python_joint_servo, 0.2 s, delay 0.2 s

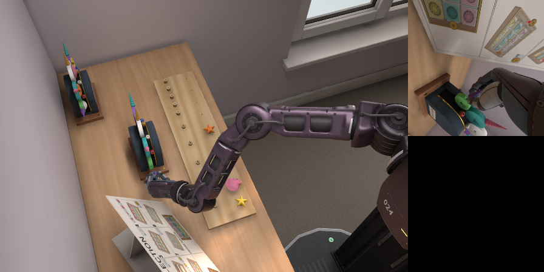R joints 80 36 -129 70 21 -71 45, 586 -406 124, -2 -94 -33, 98 4 -19, 5, tips 12 30 105, 20 48 106, 5 46 105, -9 36 47, -19 35 43. Torso joints 712. Base. Camera 637 169 1215, -18 -51 -84, -94 33 0
arm.servo_j([1.389, 0.633, -2.251, 1.222, 0.366, -1.244, 0.790])
arm.gripper.move(0.005)
arm.move_thumb(0.012, 0.030, 0.105)
arm.move_index(0.020, 0.048, 0.106)
arm.move_middle(0.005, 0.046, 0.105)
arm.move_ring(-0.009, 0.036, 0.047)
arm.move_little(-0.019, 0.035, 0.043)
torso.move(0.712)
base.move(0.000, 0.000, 0.000)

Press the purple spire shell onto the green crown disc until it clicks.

arm.servo_j([1.341, 0.630, -2.218, 1.197, 0.272, -1.245, 0.696])
arm.gripper.move(0.000)
arm.move_thumb(0.014, 0.040, 0.102)
arm.move_index(0.018, 0.040, 0.103)
arm.move_middle(0.005, 0.045, 0.104)
arm.move_little(-0.018, 0.035, 0.044)
torso.move(0.711)
